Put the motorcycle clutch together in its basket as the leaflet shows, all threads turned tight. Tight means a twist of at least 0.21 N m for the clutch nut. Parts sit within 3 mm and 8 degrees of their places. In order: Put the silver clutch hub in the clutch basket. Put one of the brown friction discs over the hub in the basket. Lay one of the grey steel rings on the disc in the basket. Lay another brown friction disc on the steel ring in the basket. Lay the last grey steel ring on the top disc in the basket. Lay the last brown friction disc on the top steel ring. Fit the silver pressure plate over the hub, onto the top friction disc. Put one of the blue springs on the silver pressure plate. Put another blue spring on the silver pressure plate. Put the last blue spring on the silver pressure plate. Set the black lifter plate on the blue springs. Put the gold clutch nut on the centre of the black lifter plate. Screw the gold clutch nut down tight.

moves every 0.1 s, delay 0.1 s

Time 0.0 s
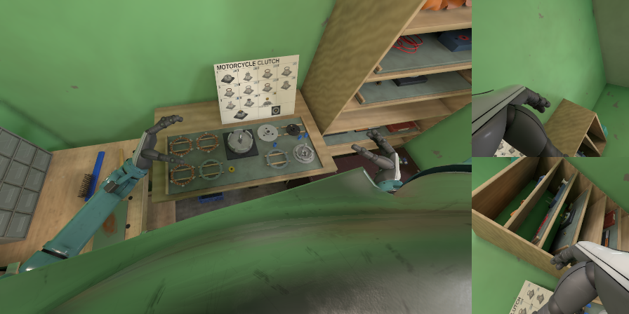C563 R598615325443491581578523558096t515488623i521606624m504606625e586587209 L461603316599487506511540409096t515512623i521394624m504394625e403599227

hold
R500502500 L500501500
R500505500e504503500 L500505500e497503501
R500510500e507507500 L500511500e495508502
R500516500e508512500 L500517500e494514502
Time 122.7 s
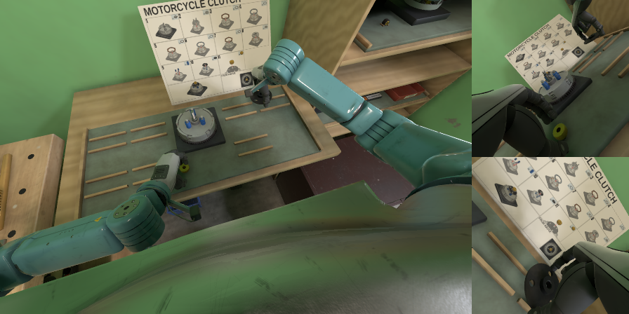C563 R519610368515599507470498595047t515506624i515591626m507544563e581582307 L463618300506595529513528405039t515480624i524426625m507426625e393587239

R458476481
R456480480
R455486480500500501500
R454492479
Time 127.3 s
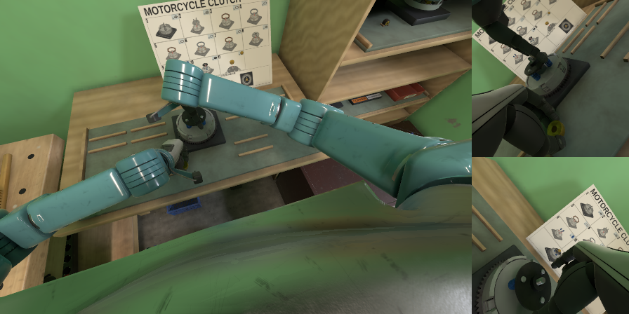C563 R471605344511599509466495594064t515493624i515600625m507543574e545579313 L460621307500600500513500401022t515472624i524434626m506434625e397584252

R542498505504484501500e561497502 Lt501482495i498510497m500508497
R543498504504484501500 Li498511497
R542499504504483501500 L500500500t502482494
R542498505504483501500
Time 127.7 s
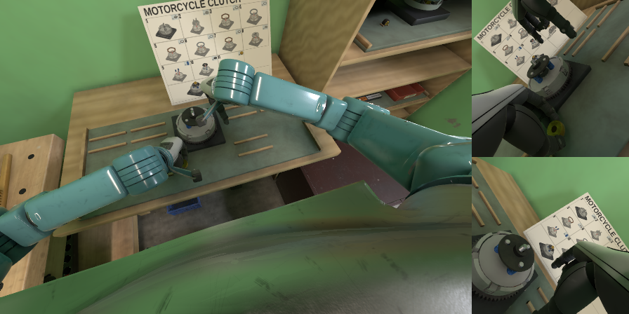C563 R488604347506598517445489583064t515493624i515600625m507544574e569579313 L460620307500600500512500401022t515471624i524435625m506434625e397583252

R543498505504483501500
R543498505504483502500
R543499505504483502500
R543499505504484501500
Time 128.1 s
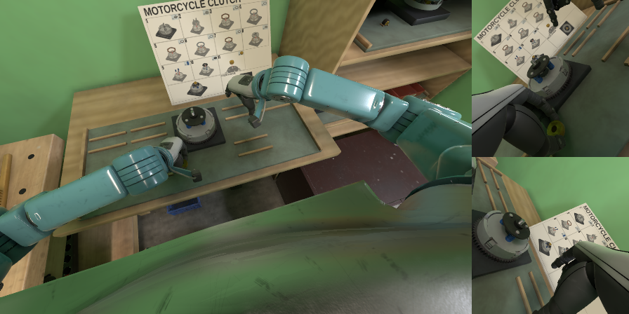C563 R503603349500597524429484568064t515493624i515600625m507544574e595572307 L460620307500600500512500401021t515471624i524435626m506434625e397583252

R540498505504485501500
R534498504504486501500
R524498503503490501500
R512500502
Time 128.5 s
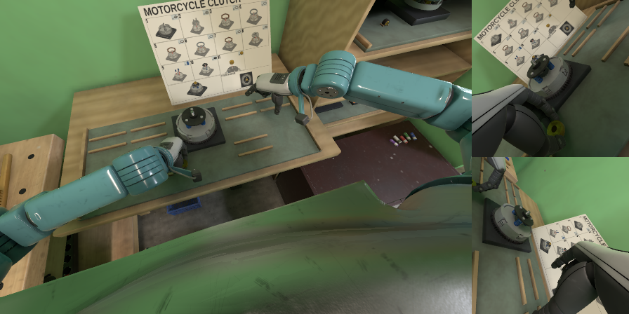C563 R522602351492595529414478547064t515493624i515600625m507544574e613560298 L460620307500600500512500401021t515471624i524435626m506434625e397583253

hold
hold
hold
L502493508500493500500
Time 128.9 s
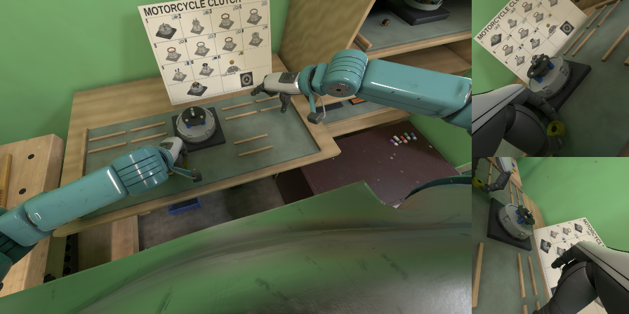C563 R525602352490595530413477543064t515493624i515600625m507544574e616557296 L460620307500600500513500401021t515471624i524435626m506434625e397583252

L503487515500486500500
L504483520500483500500
L504483521500482500500
L504482521500481501500
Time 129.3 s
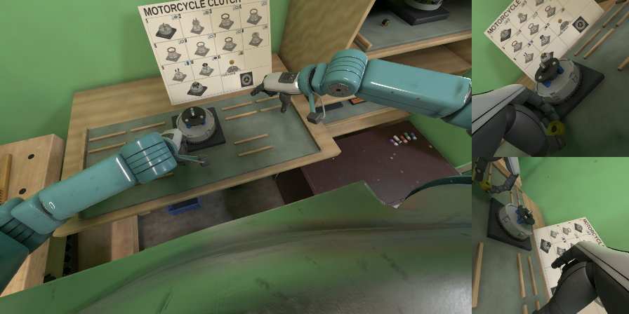C563 R525602352490595530413477543064t515493624i515600625m507544574e616557296 L461616312500600500528500404021t515471624i524435626m506434625e403584258

L504482520500481501500e525494525
L505483520500482500500e517480530
L505483521501482500500e507457538
L503483521501481500500e505447539
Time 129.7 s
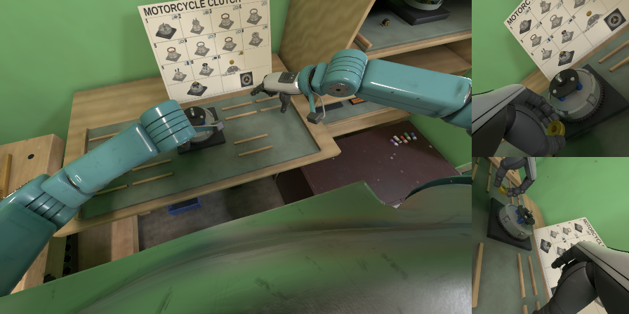C563 R525602352490595530413477543064t515493624i515600625m507544574e616557296 L463608321500600499553499415021t515471624i524435626m506434625e413581269

L502483520500481500500e509450533
L503485519500481500500e515459525
R500499500 L504487520500481500500e519466520
L504490521500481500500e522473516
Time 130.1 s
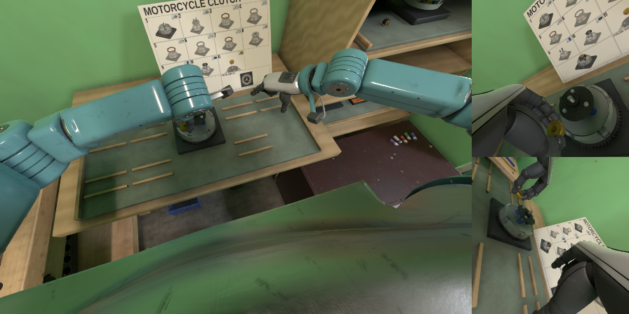C563 R525602352490595530413477543064t515493624i515600625m507544574e616557296 L464601329500600500574500433021t515471624i524435626m506434625e417560283

L504492522500482500500e524480513
L504495522500482500500e526485510
L504498520500482500500e527487509
L504503516501485500500e523489506
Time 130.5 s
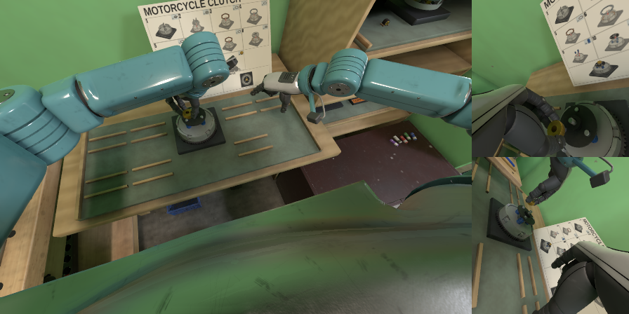C563 R525602352490595530413477543064t515493624i515600625m507544574e616557296 L466598337499600500588500452021t515471624i524435626m506434625e427551289

L503505512501489500500e518491504
L501504507501494500500e510494502
hold
hold
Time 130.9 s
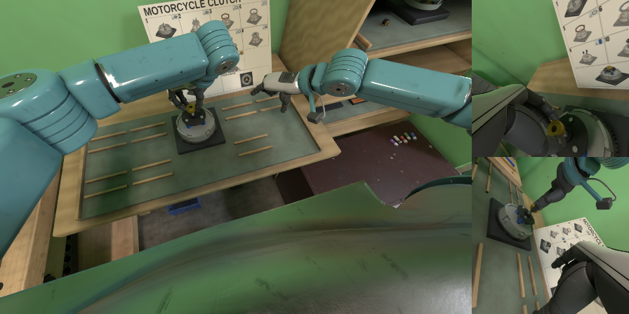C563 R525602352490595530413477543064t515493624i515600625m507544574e616557296 L467600344500600500596500471021t515471624i524435626m506434625e435547291

hold
L500502500
L499505501t501483495i498512496e500498500
L499507501e501497501
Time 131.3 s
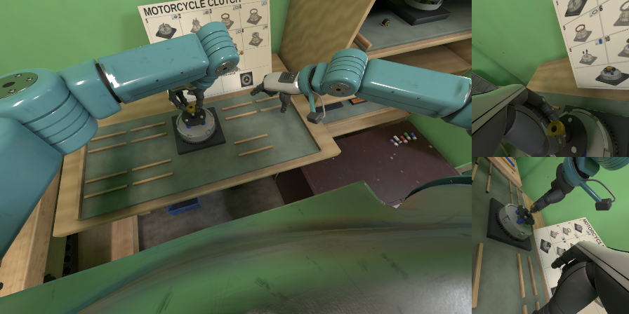C563 R525602352490595530413477543064t515493624i515600625m507544574e616557296 L467600344500600500596500471021t515471624i524435626m506434625e435548291

L500506500e501497501
L500504500
hold
L500501500
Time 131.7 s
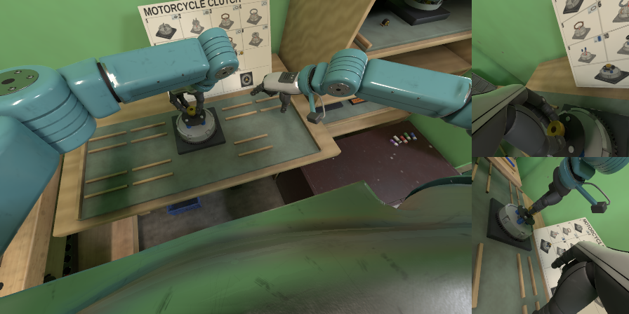C563 R525602352490595530413477543064t515493624i515600625m507544574e616557296 L467602344499600501596501471021t515471624i524435625m506434625e435547291

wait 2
L500501501499522500500t502486496i499509497m500506497
L500501501499545500500t501489497i499507498m500504498
L500501500500555499500t501491498i499506498e451489491
L500501500500556499500t501491498i499505499m501503499
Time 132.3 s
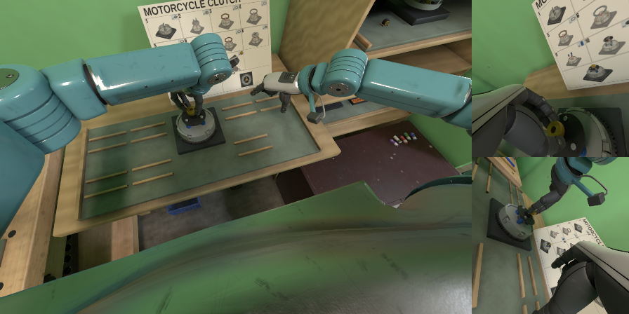C563 R525602352490595530413477543064t515493624i515600625m507544574e616557296 L467602344499600500583500444022t514472624i524436625m506435624e427546290

L500501500500557500500e453489484
L500501500500557500500t502490498
L500501500500556500500e464492482
L501501500500555499500
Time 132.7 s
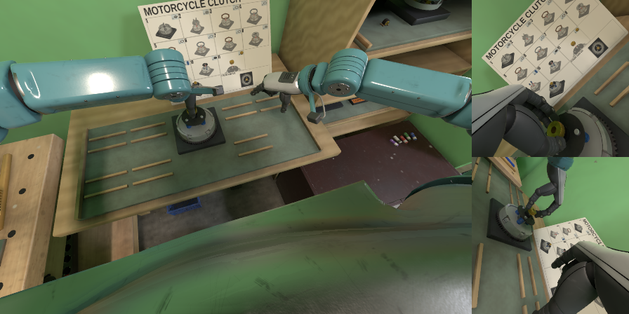C563 R525602352490595530413477543064t515493624i515600625m507544574e616557296 L467602344499600500527500404023t514473624i524436625m507435624e408541284

L501501500500549499500e480489488
L500501500500542499500
L500501500500538500500t501491498m500502499
L500501501500537500500
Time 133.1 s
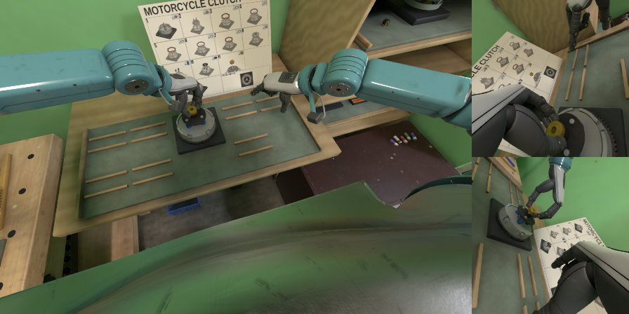C563 R525602352490595530413477543064t515493624i515600625m507544574e616557296 L467602344499600500449500414023t515473624i524435625m507435624e400537279

L501501501500536500500t500492498
L501501501500537500500t500491498e511526505
L501501501500542500500e521537508
L501501501499547499500t499490498
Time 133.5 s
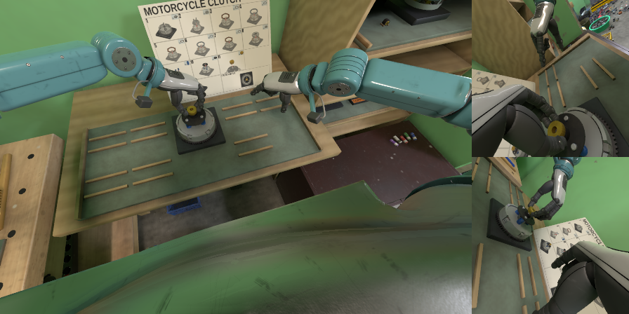C563 R525602352490595530413477543064t515493624i515600625m507544574e616557296 L467602344499600500417499445023t516473624i524435625m507435624e401542280

L500502501499548499500t499495499i500502499m500501500
L501501501500546500500t499500500i500499500m500499500
L501501500500536500500t499502500
L501501499499506500500t499502500i500499500m500498500
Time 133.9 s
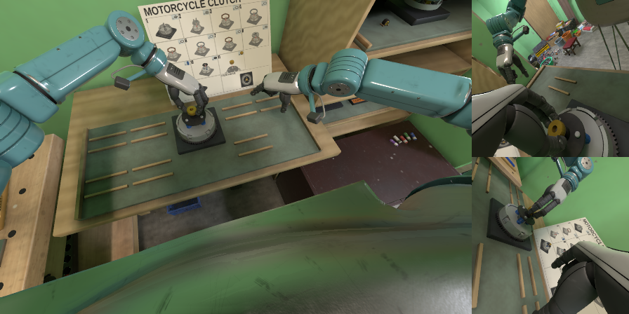C563 R525602352490595530413477543064t515493624i515600625m507544574e616557296 L467603345500600501401500515024t517473625i524434625m507435624e417550287

L500500499499476501500t500502500i500498500m500497500
L499500499500458501500t500503500i500496500m500496500
L499500499500452500500m500498500e453497478
L500500499500451499500t500502500i500497500
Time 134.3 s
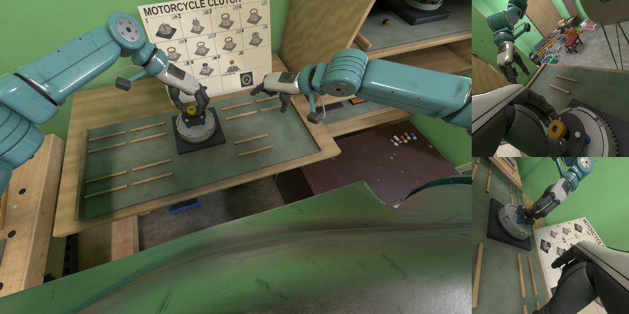C563 R525602352490595530413477543064t515493624i515600625m507544574e616557296 L467603345499600500400499495030t516477625i524432625m507432624e412551284

L500499499500454499500t499500500m500499501
L501499499500457499500e484498489
L501500499500457499500m500498501e493505494
L501500500500457499500
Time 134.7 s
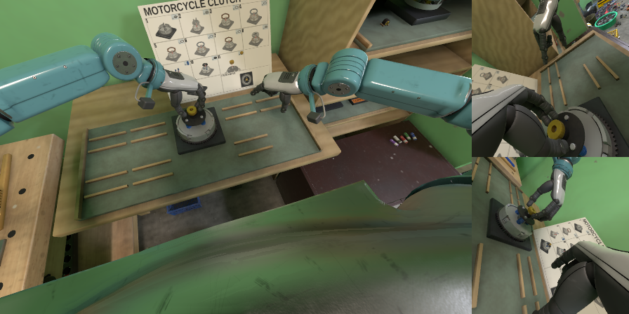C563 R525602352490595530413477543064t515493624i515600625m507544574e616557296 L467603344499600500424499435034t516478625i524429625m507430625e399547277

L500500501500455500500
L500500501500451500500
L500499501501446500500
L500499501501444500500
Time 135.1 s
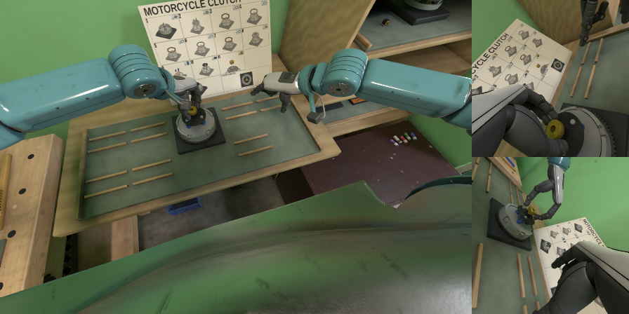C563 R525602352490595530413477543064t515493624i515600625m507544574e616557296 L467603344500600499479499402034t515478625i524429625m507429625e401550278

L500500501500444500500t500495500i500504500m500503500
L500501501500444501500t500493500i500505500m500505500e548507519
L500500500500443501500i500505500e551501518
L500501499499444501500t500497499i500501500m499500500e551489517
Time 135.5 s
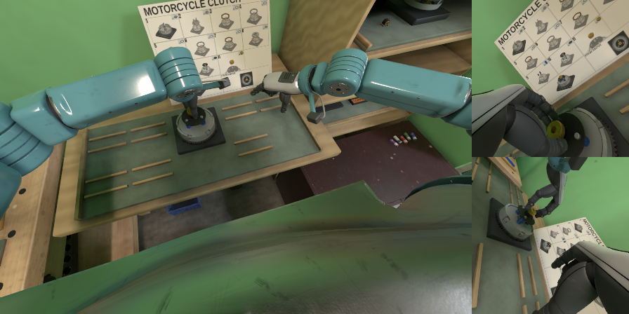C563 R525602352490595530413477543064t515493624i515600625m507544574e616557296 L467603344501600500547499412031t515476625i524431625m507430625e417554285

L500500500499454501500t501493498i500501499m500501499e542480513
L500499501500493501500t501489496i499504498m500503498e507480505
L499499500500532500500t502485496i499507498m500506498
L498500499500552500500t502483495i499507498m499507497
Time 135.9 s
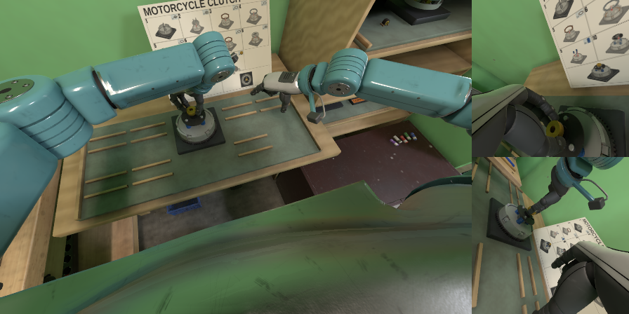C563 R524602352490595530413477543064t515493624i515600625m507544574e615557296 L467603344500600500590500456024t515472624i524434625m506433625e431549290

L498500500500556500500t501483495
L499500500500557500500t500482495i499507499m500507498
L499500500500557500500i499507498
L498500500500557500500t499482494e462492481
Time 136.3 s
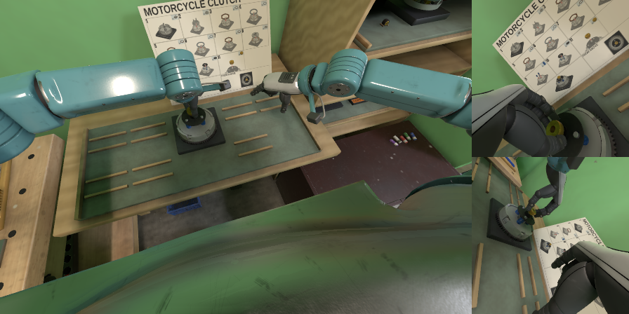C563 R525602352490595530413477543064t515493624i515600625m507544574e616557296 L467603344500600500544500410022t517472624i524435624m506434624e412546285

L499500501500555500500t499482495
L499500501500550499500t498483495i499507498
L499500501500544499500
L499500501500541499500
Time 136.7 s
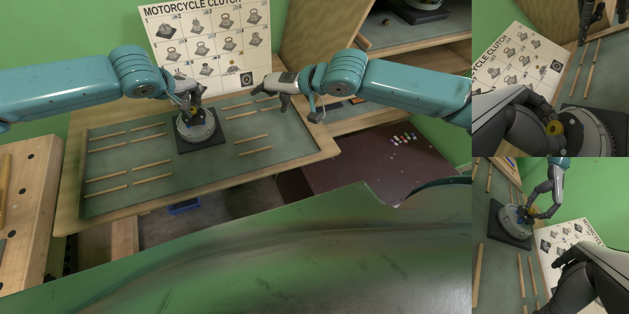C563 R525602352490595530413477543064t515493624i515600625m507544574e616557296 L467603344499600499461499408022t516471624i524435624m506434624e400543279

L499500502500540500500t499485496i499506499m500506498
L499500502501539499500
L500499502501541499500t498486496
L500500502501546499500m500505498e527521513
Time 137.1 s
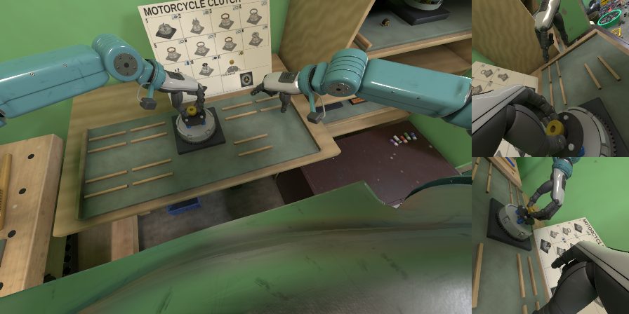C563 R525602352490595530413477543064t515493624i515600625m507544574e616557296 L466603344499600499418499443022t516471624i524435625m506434625e400544279

L500500502500550499500t499492498i499504499m500503499
L500500501500548499500t500498500i500501500m500501500
L501500501501545500500t500501500i500499500m500499500
L501500501501533500500t500501500i500499500m500499500
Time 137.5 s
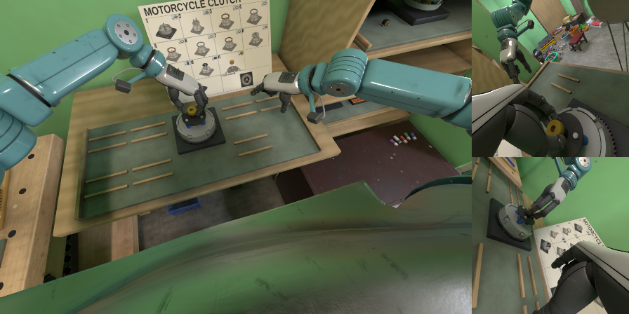C563 R525602352490595530413477543064t515493624i515600625m507544574e616557296 L466603344500600499400500506023t517472624i524434625m506433625e414550285

L501500500500517499500t499502500i500498500m500498500
Lt499502500i500498500m500497500
Lt499503500i500497500
Lm500499500
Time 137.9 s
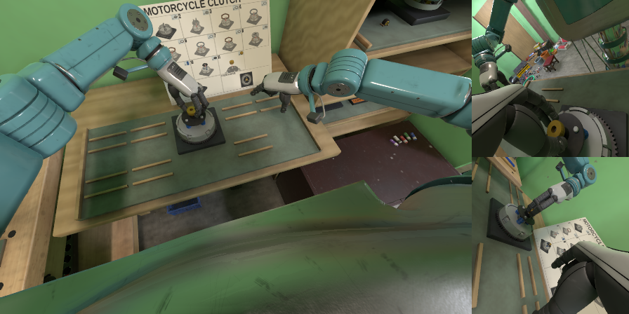C563 R525602352490595530413477543064t515493624i515600625m507544574e616557296 L467603344500600500407500536028t516475625i524432625m506431625e426549289

L500500500500496501500t500502500m500499500
L500500501500481501500i500499500
L499501500500466500500t499501500e452505483
L499500499501457499500
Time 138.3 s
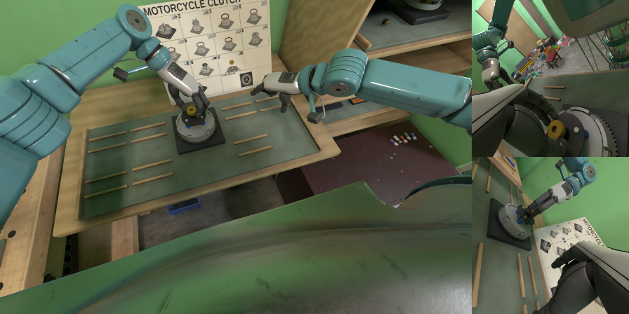C563 R524602352490595530413477543064t515493624i515600625m507544574e615557296 L467603344499600500403499525032t516477625i524430625m506430625e422549288

L500500499500454499500m500499500
L500500499500453499500
L500499500500454499500
L501499499500456499500e482494489
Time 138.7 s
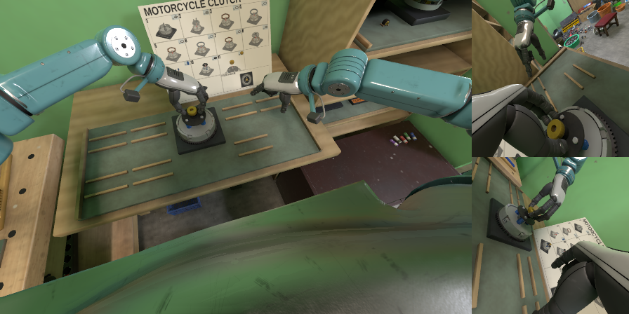C563 R525602352490595530413477543064t515493624i515600625m507544574e616557296 L466603344499600500407499462033t515477625i524429625m506429625e403549280

L502500499500457499500e492510492
L501501499500455500500e500518496
L499500501500452500500
L500499502501448500500
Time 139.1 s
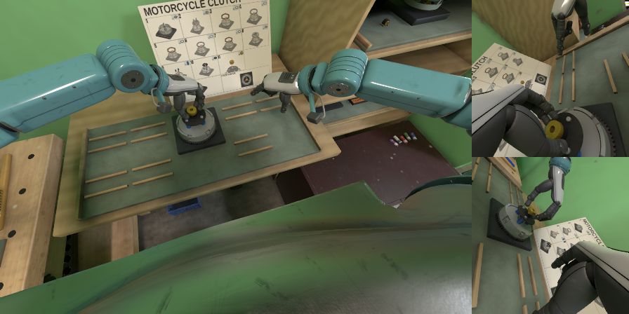C563 R525602352490595530413477543064t515493624i515600625m507544574e616557296 L467603344499600499447499415033t515477625i524429625m506429625e399551276

L500499502501445500500
L500499501501444500500
L500500501500444500500t500495500i500504500m500503500e543507519
L500500501500443501500t500494500i500505500m500504500
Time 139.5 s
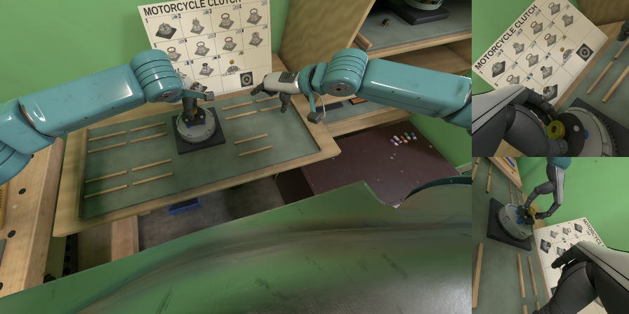C563 R525602352490595530413477543064t515493624i515600625m507544574e616557296 L467603344500600500521500402033t515477625i524429625m506428625e409556281

L500500500500443501500m500504500e552500518
L501501499499444501500t501499499i499503500m500504500e551487517
L500500500500458501500t501496499i499501500m500501500e538473515
L499499500500497501500t501489497i499504499m500503499e501471507
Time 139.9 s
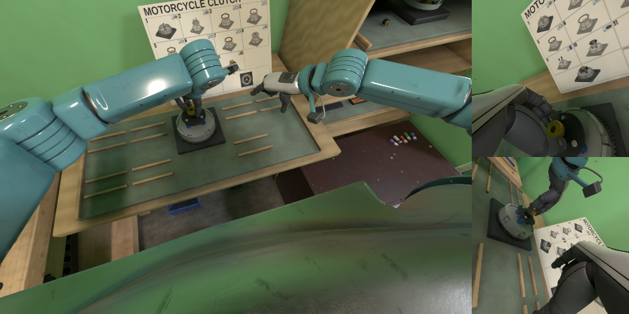C563 R525602352490595530413477543064t515493624i515600625m507544574e616557296 L467603344501600500585499447025t515474625i524434625m506433625e428555288

L499500500500535500500t502481495i499508497m500506497e467479498
L498500499500553500500t501481494i499509497m500508497
L498500499500556500500t500481494
L498500500499556500500
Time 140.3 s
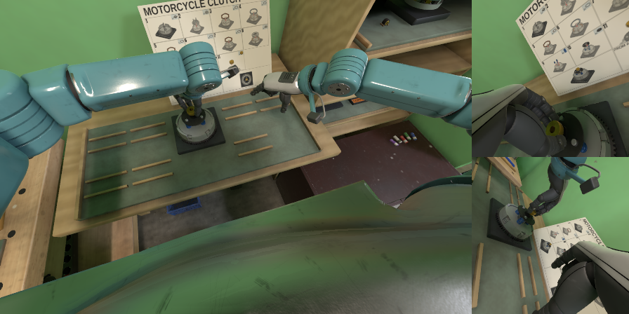C563 R525602352490595530413477543064t515493624i515600625m507544574e616557296 L467603344500600501567500426022t517472624i524435625m506434624e421546289

L498500500500556500500
L498500500500557500500t499482495
L498500501500555500500
L498500501500549500500e482492489
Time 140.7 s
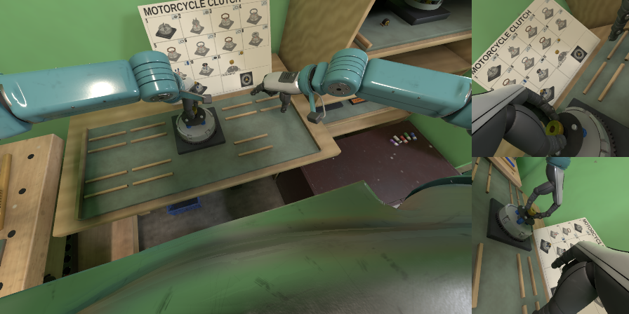C563 R525602352490595530413477543064t515493624i515600625m507544574e616557296 L467603344500600500494500400022t517471624i524435625m507433624e404544281

L498500501500544499500t498484495
L498500502500541499500i499507499
L499500502501539499500t498486496i499506499m499506498
L499500502501539500500
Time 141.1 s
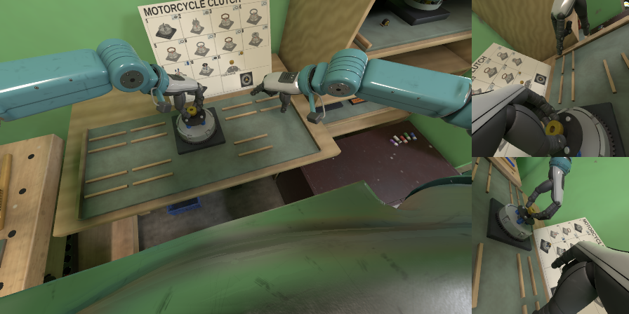C563 R525602352490595530413477543064t515493624i515600625m507544574e616557296 L467603344499600499435499424022t516471624i524435625m507433625e399542278

L499499503501542500500t497487496e517521508
L499500503501547499500t497489497i499505498m500505498
L500500502500549499500t498493498i499503499m500503499
L500500503500547499500t500499500i500501500m500501500
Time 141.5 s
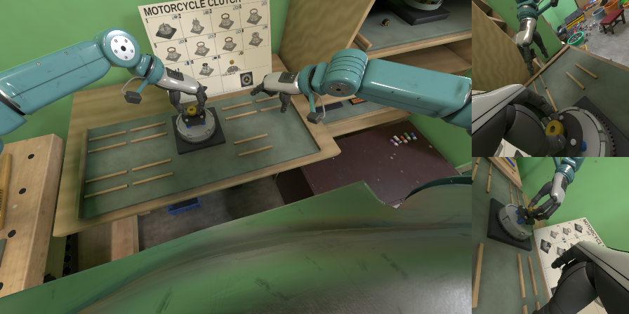C563 R525602352490595530413477543064t515493624i515600625m507544574e616557296 L466603344499600500403499474022t516471624i524435625m506433625e405549281

L501500502500544499500t500501500i500499500m500499500
L501500501501519500500t500501500i500499500m500498500
L501500500501486500500t500502500i500499500m500497500
L499500499501464500500t499501500i500498500m500497500e455503483
